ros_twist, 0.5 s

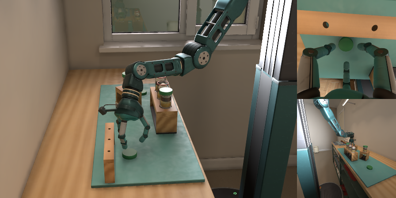R 544 270 78, -1 0 -100, -47 -88 0, 66, tips 0 -41 153, 36 21 153, -36 21 153. Base. Camera 599 1333 703, -10 -91 -40, -99 11 0

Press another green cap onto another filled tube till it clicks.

twist: {linear: {x: 0.003, y: 0.004, z: -0.033}, angular: {x: -0.02, y: 0.00, z: 0.01}}
gripper: {position: 0.066}
thumb: {thumb_x: 0.000, thumb_y: 0.000, thumb_z: 0.000}
index: {index_x: 0.000, index_y: 0.000, index_z: 0.000}
middle: {middle_x: 0.000, middle_y: 0.000, middle_z: 0.000}
cmd_vel: {linear: {x: 0.000, y: 0.000}, angular: {z: 0.000}}
